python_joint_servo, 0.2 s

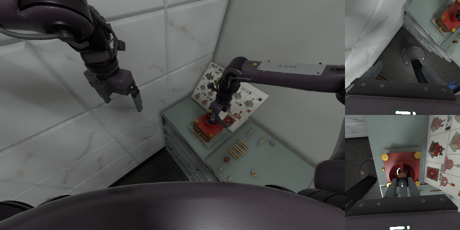R joints 104 45 -120 96 -69 7 103, 500 -255 200, 0 -1 -100, 59 -81 0, 30. L joints 151 35 -124 120 -71 43 148, 394 148 440, 0 0 -100, -34 -94 0, 110. Torso joints 881. Base. Camera 129 -4 741, 57 -2 -82, -4 -100 0
right.servo_j([1.812, 0.790, -2.099, 1.670, -1.208, 0.129, 1.797])
right.gripper.move(0.030)
left.servo_j([2.628, 0.615, -2.158, 2.099, -1.247, 0.759, 2.577])
left.gripper.move(0.110)
torso.move(0.881)
base.move(0.000, 0.000, 0.000)

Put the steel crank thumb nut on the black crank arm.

right.servo_j([1.823, 0.793, -2.093, 1.678, -1.221, 0.135, 1.799])
right.gripper.move(0.036)
